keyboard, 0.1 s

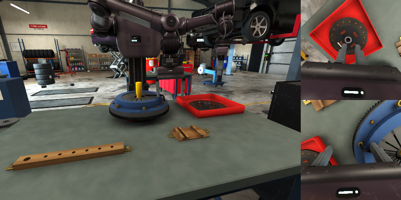R 87 168 632, 3 100 0, -100 3 6, 96. L 348 88 739, 0 100 0, -45 0 -89, 20. Base. Camera 1135, 0 29 96, 100 1 0

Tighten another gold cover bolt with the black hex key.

R> d14 f1 w9 q2 L> d1 w1
